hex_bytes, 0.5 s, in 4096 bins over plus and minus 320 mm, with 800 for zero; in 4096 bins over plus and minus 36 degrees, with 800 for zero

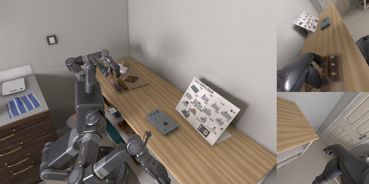R 78 849 478, 1 100 0, 87 -1 -49, 96, tips 15 -12 123, 21 106 124, 4 106 125, -13 107 122, -28 104 102. L -225 906 1499, -1 100 4, -84 -4 54, 38, tips 15 -20 124, 23 -73 126, 6 -73 125, -10 -40 66, -22 -39 60. Base. Camera 1033, -1 59 81, 100 1 0

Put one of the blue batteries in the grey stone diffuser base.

80080080080080080000080080080080080080080080080080080080080080080082780682B86684B7D19A6800800800800800800800800800800800800800800800800800800
